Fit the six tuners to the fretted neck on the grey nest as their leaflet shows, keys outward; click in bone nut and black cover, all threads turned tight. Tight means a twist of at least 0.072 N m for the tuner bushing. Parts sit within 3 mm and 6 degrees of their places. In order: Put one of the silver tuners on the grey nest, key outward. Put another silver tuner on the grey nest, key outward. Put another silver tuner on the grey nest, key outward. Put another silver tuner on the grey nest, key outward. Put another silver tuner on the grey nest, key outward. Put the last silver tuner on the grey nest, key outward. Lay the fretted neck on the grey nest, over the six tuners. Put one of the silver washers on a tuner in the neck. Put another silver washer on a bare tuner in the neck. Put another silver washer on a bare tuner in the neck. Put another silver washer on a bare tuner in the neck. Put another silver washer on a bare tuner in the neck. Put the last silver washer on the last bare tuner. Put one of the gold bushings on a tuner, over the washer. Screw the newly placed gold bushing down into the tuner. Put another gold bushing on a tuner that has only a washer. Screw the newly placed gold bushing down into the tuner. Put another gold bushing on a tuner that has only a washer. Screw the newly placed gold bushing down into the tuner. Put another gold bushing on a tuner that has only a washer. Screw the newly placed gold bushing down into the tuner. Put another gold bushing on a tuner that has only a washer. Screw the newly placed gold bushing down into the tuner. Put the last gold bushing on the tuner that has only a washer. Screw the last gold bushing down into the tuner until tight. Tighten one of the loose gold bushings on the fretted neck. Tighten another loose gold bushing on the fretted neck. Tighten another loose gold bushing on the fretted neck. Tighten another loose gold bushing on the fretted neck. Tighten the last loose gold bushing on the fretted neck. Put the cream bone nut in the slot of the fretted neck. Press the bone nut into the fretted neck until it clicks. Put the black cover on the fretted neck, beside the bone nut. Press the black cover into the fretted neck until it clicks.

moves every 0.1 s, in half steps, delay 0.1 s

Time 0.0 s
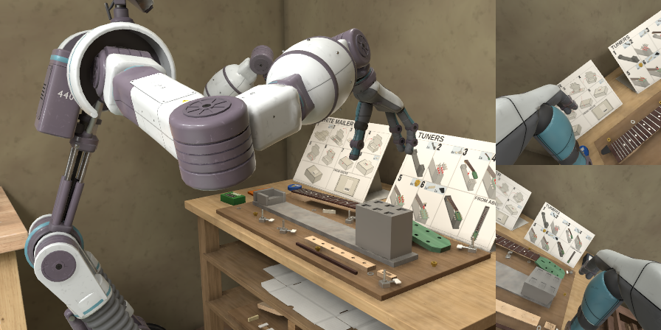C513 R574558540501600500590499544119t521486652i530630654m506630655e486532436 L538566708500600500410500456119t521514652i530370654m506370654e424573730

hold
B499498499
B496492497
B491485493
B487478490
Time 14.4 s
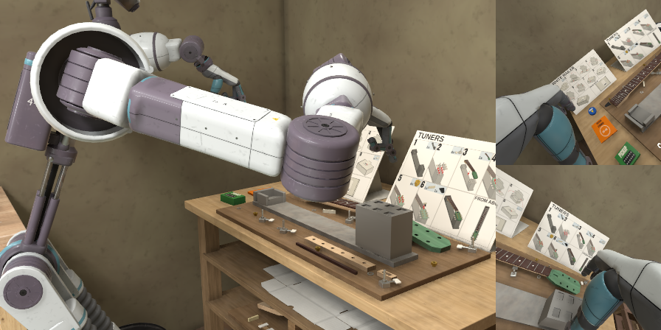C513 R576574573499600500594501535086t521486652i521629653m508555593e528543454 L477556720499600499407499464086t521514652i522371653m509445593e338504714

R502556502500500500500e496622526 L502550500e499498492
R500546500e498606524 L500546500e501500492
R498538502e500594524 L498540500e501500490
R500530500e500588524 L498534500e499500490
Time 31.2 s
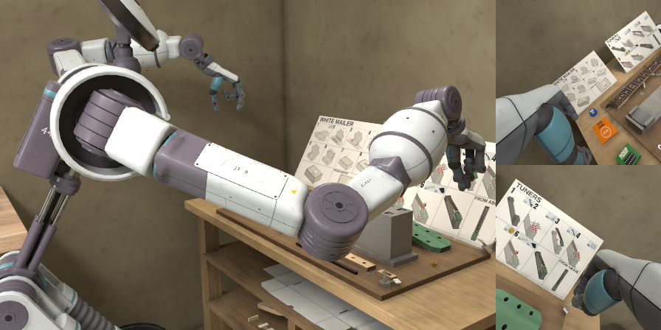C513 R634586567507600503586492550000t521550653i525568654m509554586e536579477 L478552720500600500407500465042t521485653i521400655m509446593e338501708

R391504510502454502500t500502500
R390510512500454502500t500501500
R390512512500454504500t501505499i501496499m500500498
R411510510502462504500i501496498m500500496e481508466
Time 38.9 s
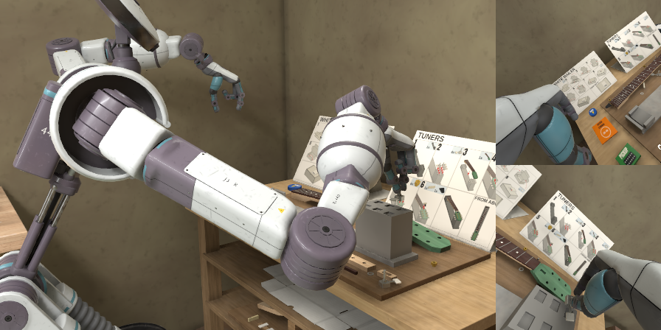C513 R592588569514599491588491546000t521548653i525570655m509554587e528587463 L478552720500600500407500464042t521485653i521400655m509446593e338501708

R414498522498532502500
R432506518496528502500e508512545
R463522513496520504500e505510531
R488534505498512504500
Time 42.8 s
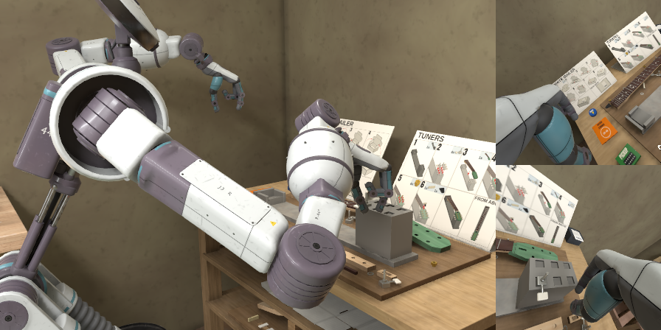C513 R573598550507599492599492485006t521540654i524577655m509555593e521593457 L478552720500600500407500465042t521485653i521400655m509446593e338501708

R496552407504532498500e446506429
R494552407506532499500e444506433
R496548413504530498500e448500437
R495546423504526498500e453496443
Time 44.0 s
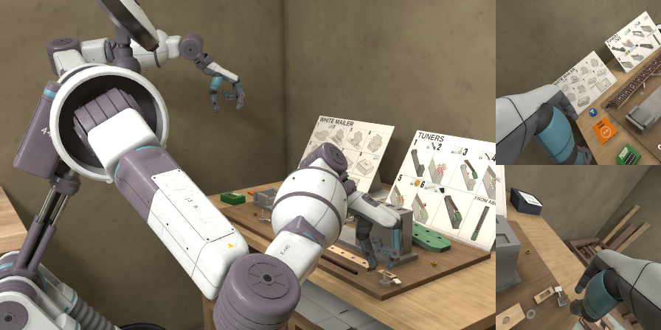C513 R571618518506600496585493448006t521540654i524577655m509555593e500595432 L478552720500600500407500465042t521485653i521400655m509446593e338501708

R514526517
R509520509
R504520504
R500518500
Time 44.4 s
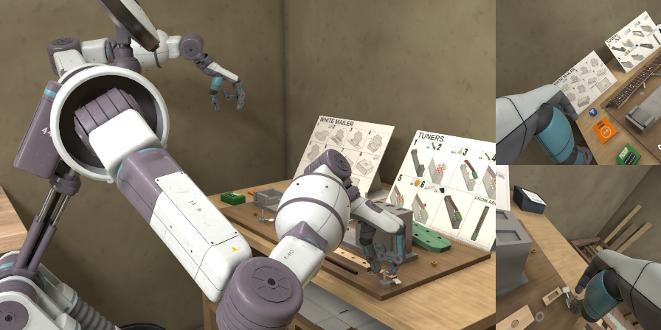C513 R573623521506600496585493448006t521540654i524577655m509555593e501598435 L478552720500600500407500465042t521485653i521400655m509446593e338501708

hold
hold
R502500500
Rt500505500i500495500
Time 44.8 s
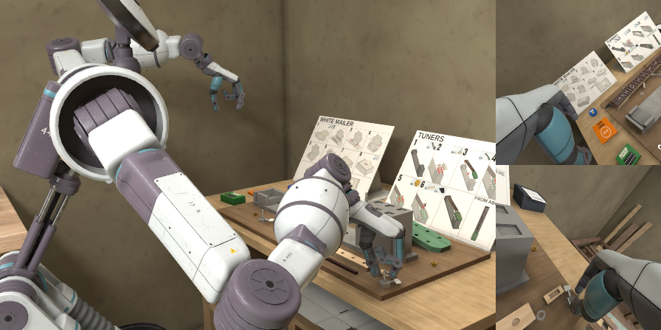C513 R573625521506600496585493448006t521540654i524577655m509555593e500598435 L478552720500600500407500464042t521485653i521400655m509446593e338501708

Rt501506500i501494500
Rt500506500i501493500
Rt500506500i501494500
Rt500505500i501494500
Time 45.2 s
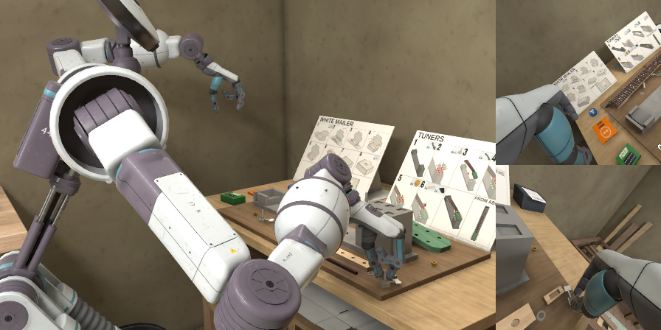C513 R574625521506600496585493448000t521545654i524570656m509555593e500599435 L478552720500600500407500464042t521485653i521400655m509446593e338501708

Rt500502499i500497499
Rt501504498i501495498m500500497
Rm500499496
Rm500500496
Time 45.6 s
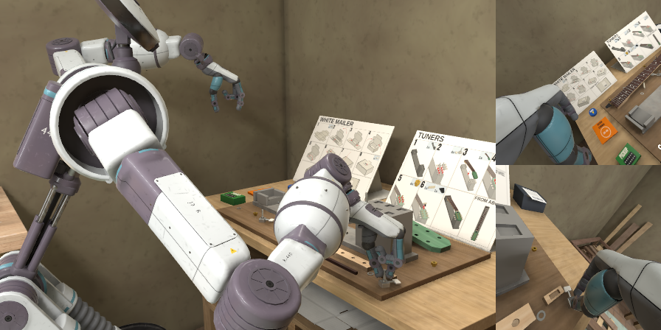C513 R574625521506600496585493448000t521546653i525568655m509555591e500598435 L478552720500600500407500464042t521485653i521400655m509446593e338501708

Rm500500496
hold
hold
R500474500
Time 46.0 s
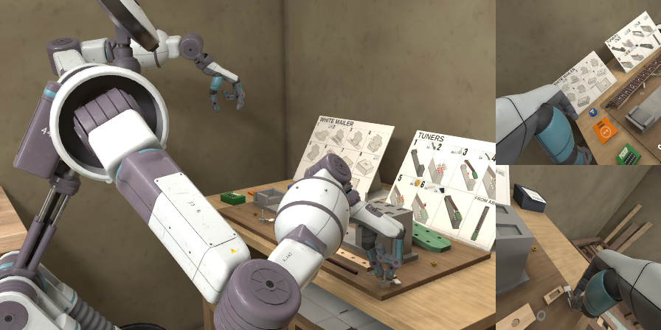C513 R574625521506600496585493448000t522546653i525568655m509554586e500599435 L478552720500600500407500464042t521485653i521400655m509446593e338501708

R500446500
R500424500e526474506
R500416502500498500500e534454499
R503414512500494500500e549424494
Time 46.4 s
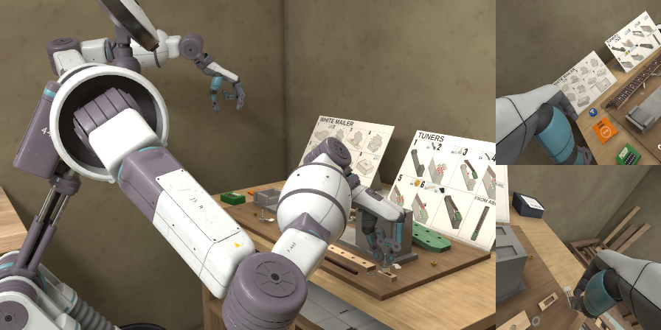C513 R574613521507600496585493448000t522546653i525568655m509554586e503596436 L478552720500600500407500464042t521485653i521400655m509446593e338501708

R506424525500494500500e558406497
R507430537500494500500e560408505
R511440555500490502500e560424526
R513448574500488502500e562438544
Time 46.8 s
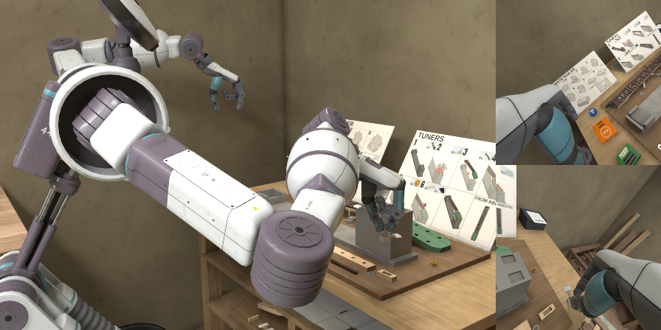C513 R575597527507600496587492452000t522546653i525568655m509554586e514578435 L478552720500600500407500464042t521485653i521400655m509446593e338501708

R516456588502488500500e563452560
R517464596502488500500e558468568
R517468598502488500500e553476577
R517470598502486500500e549468575
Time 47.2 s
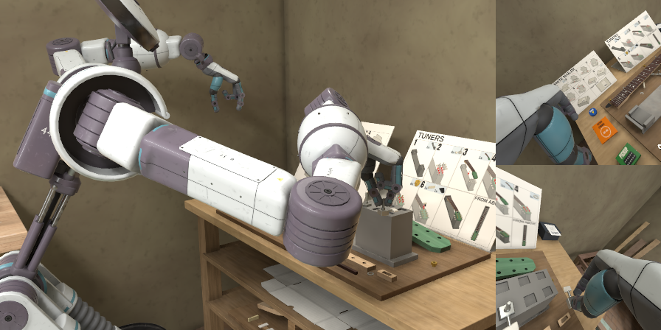C513 R578588546507600497591492460000t522546653i525568655m509554586e528568448 L478552720500600500407500464042t521485653i521400655m509446593e338501708

R515470598500486498500e548446567
R515470598500488498500e548422567
R517474596502488498500e541414558
R516486590502486500500e531432555
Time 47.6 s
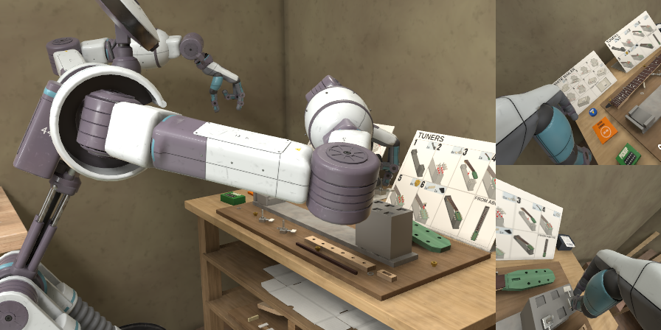C513 R582582567508600497595492469000t522546653i525568655m509554586e539557464 L478552720500600500407500464042t521485653i521400655m509446593e338501708

R512514563502488500500e517472538
R507546537502490500500e505510516
R503556512504492498500
R500546502
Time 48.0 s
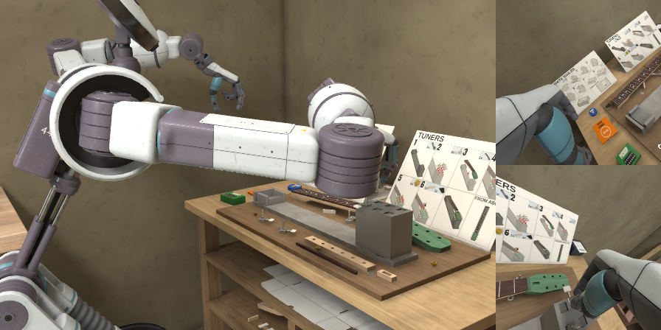C513 R584587579508600498597492477000t522546653i525568655m509554586e543549473 L478553721500600500407500464042t521485653i521400655m509446593e338501708

R498528498
hold
hold
hold
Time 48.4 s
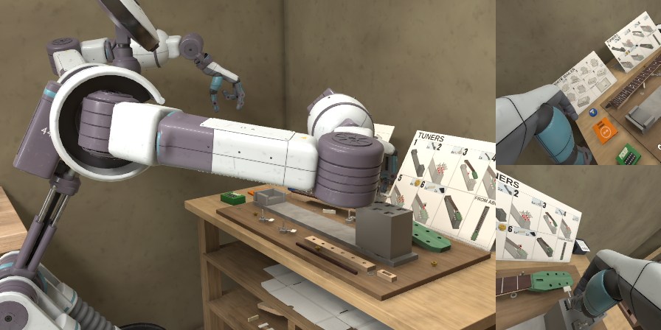C513 R584592579509600500597492478000t522546653i525568655m509554586e542553472 L478552720500600500407500464042t521485653i521400655m509446593e338501708

R500502500500498500500
R500504500
R500506500
R500506500
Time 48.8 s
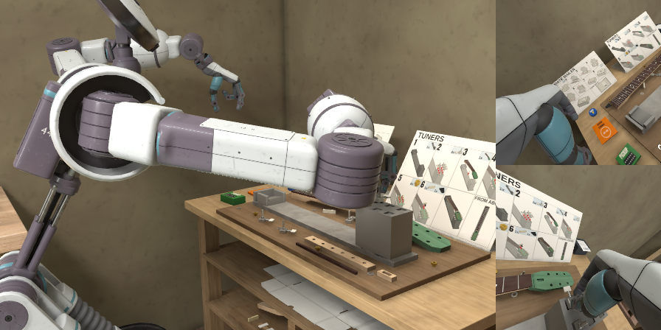C513 R584592579509600500597492479000t522546653i525568655m509554586e542553472 L478552720500600500407500464042t521485653i521400655m509446593e338501708

R500506500
R500506500
R500504500
hold
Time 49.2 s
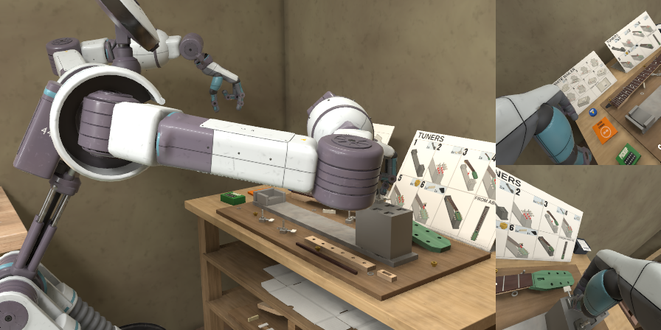C513 R584594579509600500597492479000t522546653i525568655m509554586e542554472 L478552720500600500407500464042t521485653i521400655m509446593e338501708

hold
R500502500
R500506500t501503499i500497499m500500499
Rt500501500i500499500m500500499
Rt500499500i500501500m500500501
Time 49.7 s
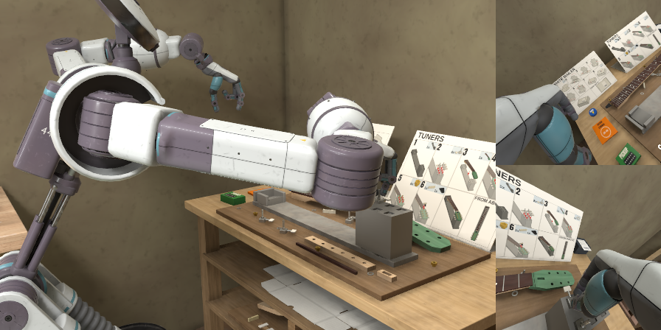C513 R584594579509600500597492479000t522546653i525569655m509554586e542554471 L478552720500600500407500464042t521485653i521400655m509446593e338501708

Rm500500501
Rt500499500i500501500
Rt500499500i500501500
Rt500497500i500503500
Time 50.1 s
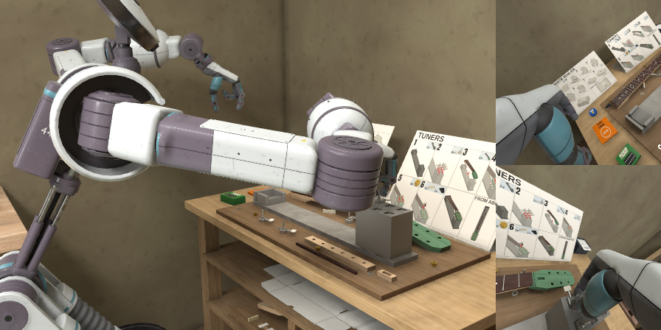C513 R584595579509600500597492479000t521545653i525570656m509554586e542554471 L478552720500600500407500464042t521485653i521400655m509446593e338501708

Rt500494500i499507500m500500502
R500496500t500495500m500500504
R500474502500504500500t500498500m500500505
R497456506500508500500m500500503e509478517
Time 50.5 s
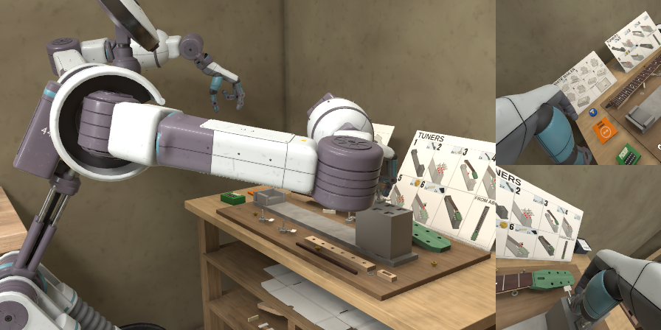C513 R584594579509600500597492479005t521540653i524576655m509554589e542554471 L478552720500600500407500464042t521485653i521400655m509446593e338501708

R492464523500516500500m500500502e514480541
R486490545500526500500e522478572
R482520569498532500500i500499499m500500501e527464603
R478538584498534502500e525454617
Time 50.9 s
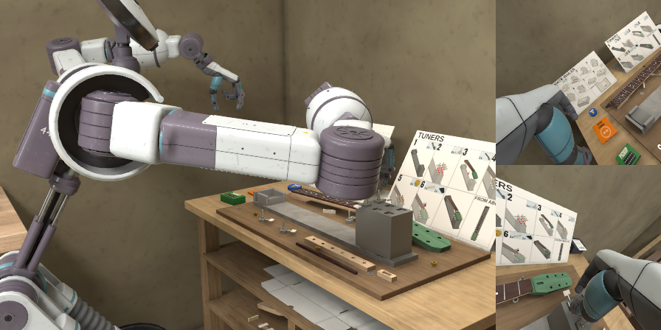C513 R582588584508600500594492467006t521540653i524577656m509554592e545550480 L477552720500600500407500464042t521485653i521400655m509446593e338501708

R478546590498534502500e518450628
R476548590498534500500e510450631
R474546590498534500500e502452635
R474548588498534500500e494456636
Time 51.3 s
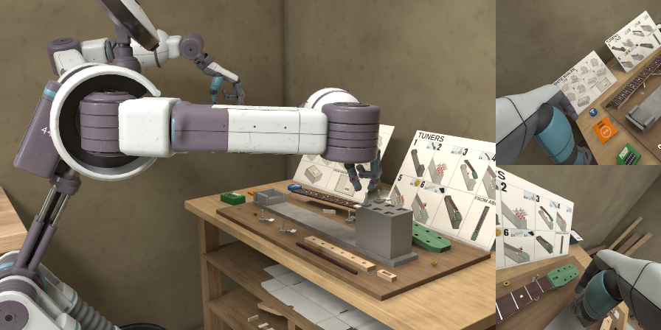C513 R578598602507600497583492445005t521540653i524576655m509554593e549540506 L478552720500600500407500464042t521485653i521400655m509446593e338501708

R476546588500534500500e484458635
R476544586500534500500e474460632
R481542573500532500500e471472616
R485544551500528500500e474486590
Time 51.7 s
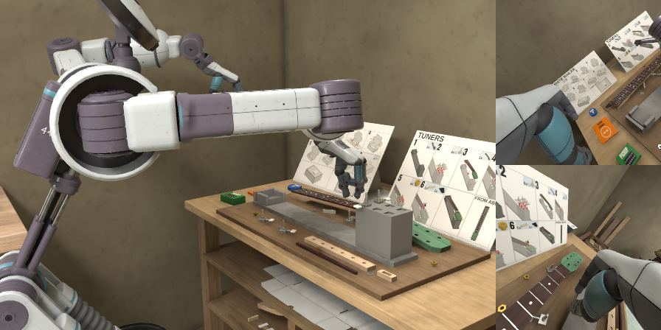C513 R572608621506600494566492425005t521540653i524576655m509554593e546531535 L478552720500600500407500464042t521485653i521400655m509446593e338500708

R494542526502520502500e483502553
R501532508502512500500e492512523
R500524498e497512506
R500510498e500506500
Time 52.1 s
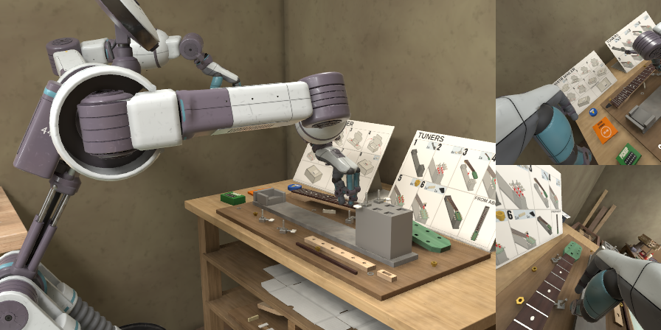C513 R571617628504600493553492416005t521540653i524576655m509554593e542531548 L478552721500600500407500464042t521485653i521400655m509446593e338501708

R500500500500500500500
hold
R502500502
R509506509
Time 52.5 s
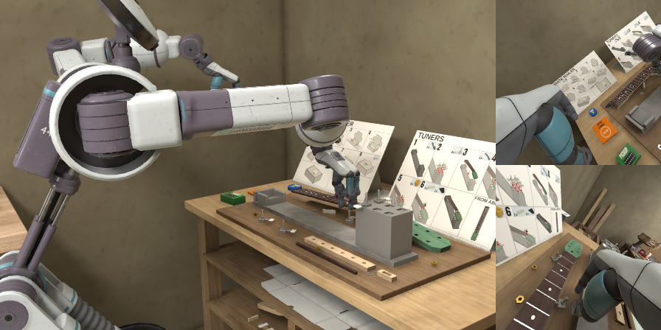C513 R570618628504600493553492415005t521540653i524576655m509554593e542532549 L478552720500600500407500464042t521485653i521400655m509446593e338501708

R515512515
R511520511
R506522505
R502524500
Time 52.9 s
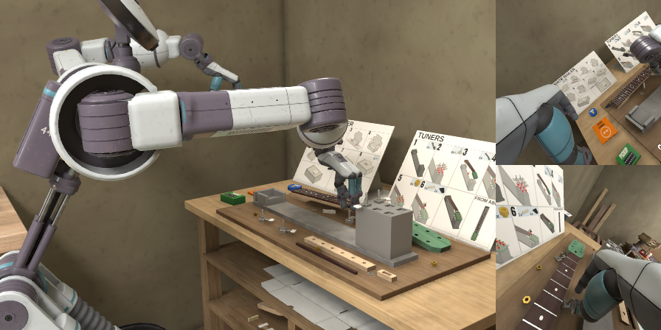C513 R573620630504600493553492415005t521540653i524576655m509554593e541534551 L478552720500600500407500464042t521485653i521400655m509446593e338501708

R500522498
R500516498
hold
hold
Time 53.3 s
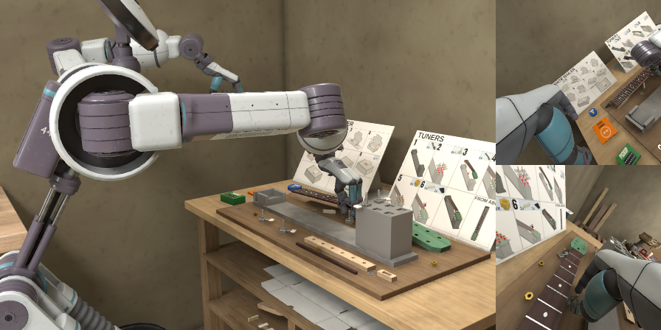C513 R573625630504600493553492415005t521540653i524576655m509554593e541537552 L478552720500600500407500464042t521485653i521400655m509446593e338501708

Rt500502500
Rt500506500i500497501
hold
Rt500505500i500495500
Rt500505500i501493500
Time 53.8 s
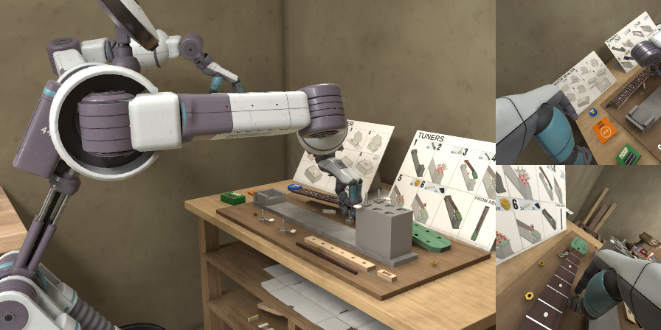C513 R573625630504600493553492415000t521544653i524574656m509554593e541537552 L478552720500600500407500464042t521485653i521400655m509446593e338501708

Rt500505500i501493500
Rt500501499i501496499
Rt501504498i501495497m500500498
Ri501496498m500500496
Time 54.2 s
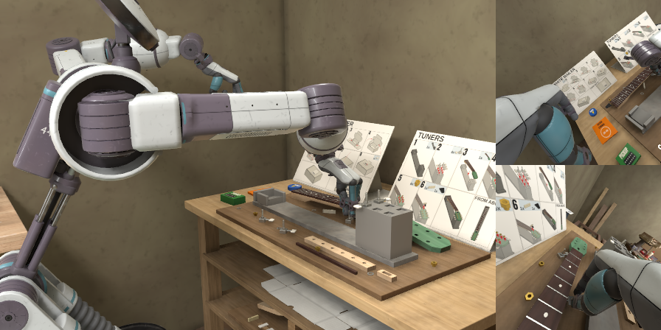C513 R573625630504600493553492415000t521547654i524569656m509554593e541537551 L478552720500600500407500464042t521485653i521400655m509446593e338501708

Ri500498498
Rt500504499m500500496
R498498498
R493498491
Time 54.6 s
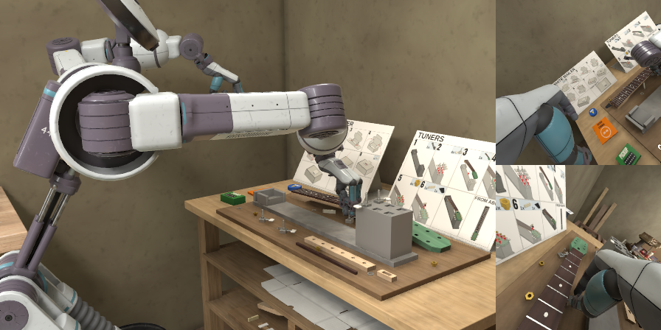C513 R573625630504600493553492415000t522547653i524570655m509554588e541537552 L478552720500600500407500464042t521485653i521400655m509446593e338501708

R487498485
R484498478e508490479
R484494474e508484477
R494476475500502500500
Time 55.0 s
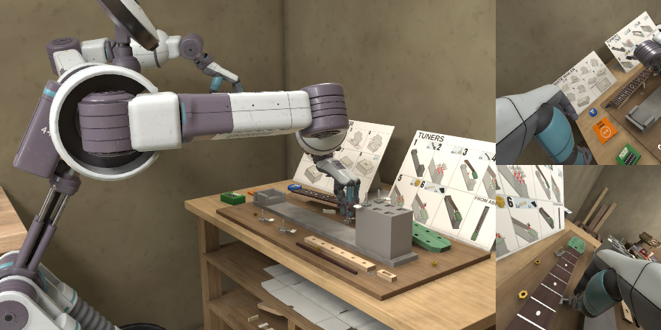C513 R571625627504600494553492415000t521547653i524570655m509554587e542536549 L478552720500600500407500464042t521485653i521400655m509446593e338501708

R504454474500504502500
R516438457500508502500
R524430438500510500500e515440445
R529428426500512500500e509414443
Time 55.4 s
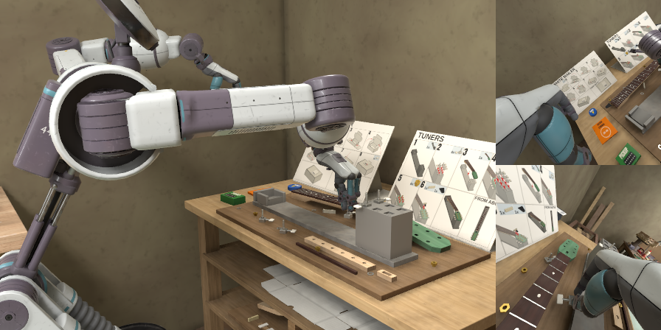C513 R571616621504600494550493414000t521547653i524570655m509554587e544531541 L478552721500600500407500465042t521485653i521400655m509446593e338500708

R529424426498516502500e498394452
R529422428500516502500e490388459 Le500498500
R527428426498516502500e486396459
R529424426498516500500e484408454
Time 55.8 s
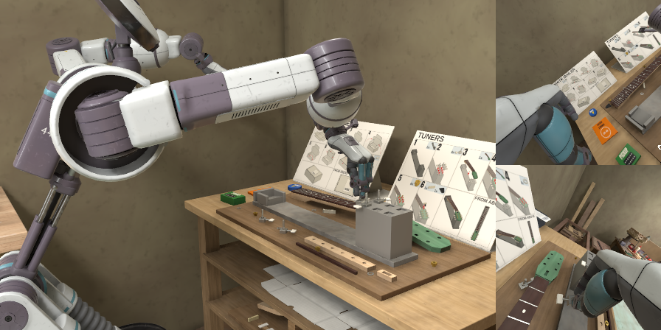C513 R577601605503600494542493409000t521547653i524570655m509554587e544510530 L478552720500600500407500465042t521485653i521400655m509446593e338501708

R529424426498516502500e489434447
R529424426500516502500e492450439
R531428426500516502500
R529434426498516500500
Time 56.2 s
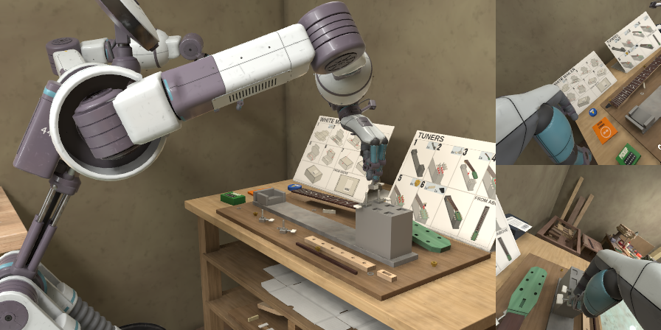C513 R582585590502600494531493405000t521547653i524570655m509554587e542495518 L478552720500600500407500465042t521485653i521400655m509446593e338501708

R526446430498516500500
R522484440498514500500
R518524455498512500500e504512476
R510562477498508500500e510528497
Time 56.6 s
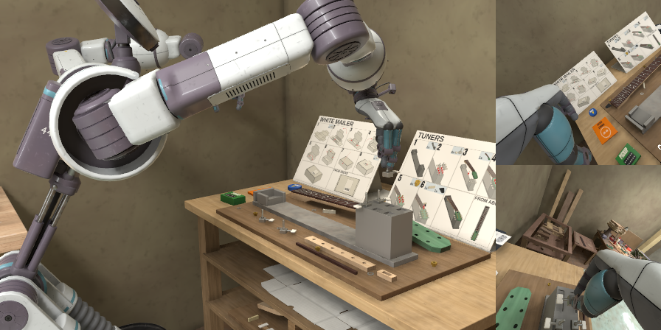C513 R588574575502600493520493402000t521547653i524570655m509554587e541491506 L478552720500600500407500465042t521485653i521400655m509446593e338501708

R505578494500504500500e514538505
R500572500e513536511
R500550500e507522509
R500524500e504512504
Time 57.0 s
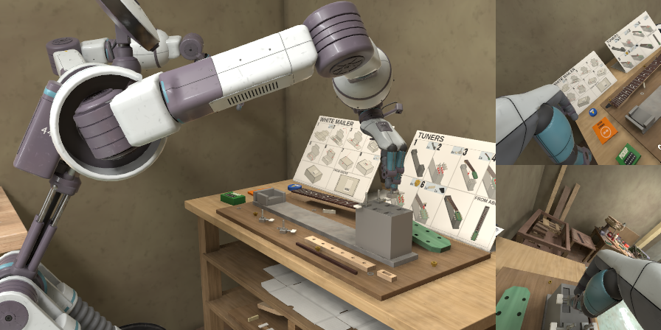C513 R589589572501600493516492402000t521547653i524570655m509554587e543498506 L478552720500600500407500464042t521485653i521400655m509446593e338501708

hold
hold
hold
R498500500506500501500
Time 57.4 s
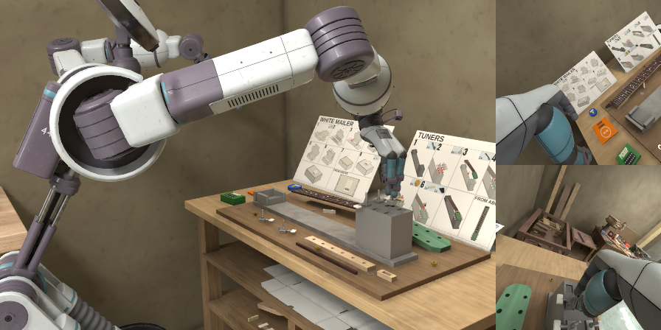C513 R589592572501600493516493402000t521547653i524570655m509554587e544499507 L478552720500600500407500465042t521485653i521400655m509446593e338501708

R496500500512498501500
R496498498514496501500
R496496496512496501500
R498498498508498501500
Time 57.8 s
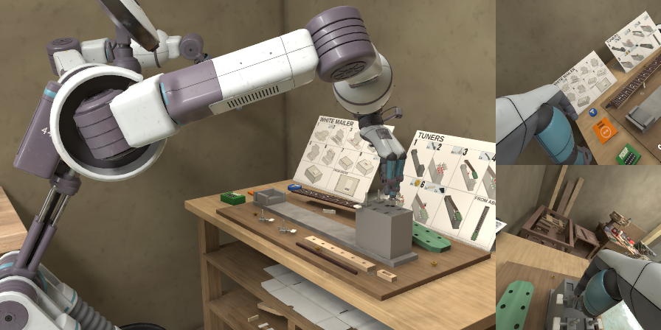C513 R589592572501600499518499402000t521547653i524570655m509554587e544499502 L478552720500600500407500465042t521485653i521400655m509446593e338501708

hold
hold
hold
R502500500502500502500
